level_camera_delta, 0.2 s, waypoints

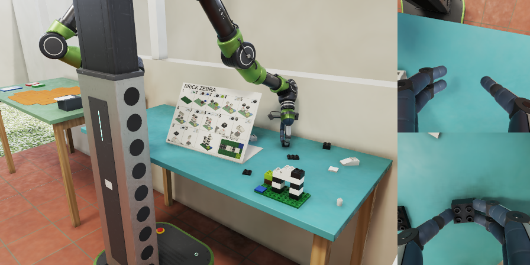R 380 552 1338, 0 100 0, 8 0 100, 25, tips 0 -22 143, 12 20 146, -12 20 146. L -345 444 1489, -1 100 0, -78 0 63, 50, tips 0 34 145, 12 -33 146, -12 -33 146. Base. Camera 581, -1 35 94, 100 2 0

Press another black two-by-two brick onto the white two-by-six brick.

R504477428513508507485t500528488i500476490m500475489 L500500500500499499499t500500500i500500500m500500500 B500501500
